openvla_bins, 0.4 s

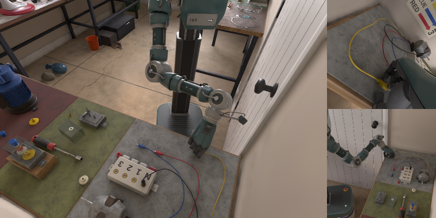R 140 166 741, -20 65 73, -41 62 -67, 13, tips 17 27 106, 18 67 108, 7 44 74, -10 40 66, -21 39 60. Base. Camera 655, 2 -67 -74

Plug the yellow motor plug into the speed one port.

128 127 126 128 128 128 16 128 132 127 128 122 128 128 128 128 128 128 128 128 128 128 128 128 128
